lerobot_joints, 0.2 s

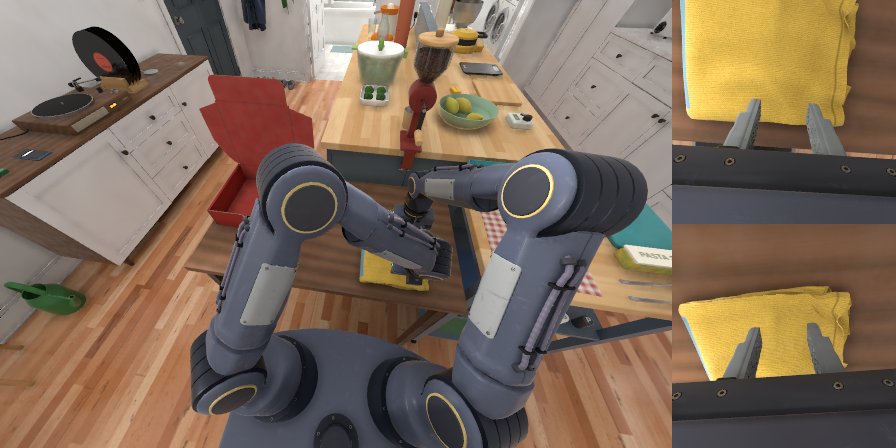R joints -23 39 -18 95 -11 50 16, 490 -150 82, 0 0 -100, -1 -100 0, 45. L joints -51 52 9 100 -51 46 94, 363 -149 83, 34 -1 -94, -1 -100 0, 45. Torso joints 422. Base. Camera 46 9 688, 60 9 -79, 15 -99 0
{"right_j1.pos": -22.7, "right_j2.pos": 39.4, "right_j3.pos": -18.0, "right_j4.pos": 95.5, "right_j5.pos": -11.4, "right_j6.pos": 50.0, "right_j7.pos": 16.4, "right_grip.pos": 41, "left_j1.pos": -50.6, "left_j2.pos": 51.6, "left_j3.pos": 8.8, "left_j4.pos": 100.0, "left_j5.pos": -50.9, "left_j6.pos": 46.4, "left_j7.pos": 93.8, "left_grip.pos": 41, "t1.pos": 421.7, "forward.pos": 0.0, "left.pos": 0.0, "turn_left.pos": 0.0}

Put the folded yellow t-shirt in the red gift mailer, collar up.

{"right_j1.pos": -24.1, "right_j2.pos": 40.2, "right_j3.pos": -17.8, "right_j4.pos": 95.1, "right_j5.pos": -11.2, "right_j6.pos": 50.2, "right_j7.pos": 17.9, "right_grip.pos": 41, "left_j1.pos": -49.7, "left_j2.pos": 50.0, "left_j3.pos": 8.2, "left_j4.pos": 102.4, "left_j5.pos": -51.5, "left_j6.pos": 45.2, "left_j7.pos": 93.7, "left_grip.pos": 41, "t1.pos": 421.7, "forward.pos": 0.1, "left.pos": -0.2, "turn_left.pos": 0.0}
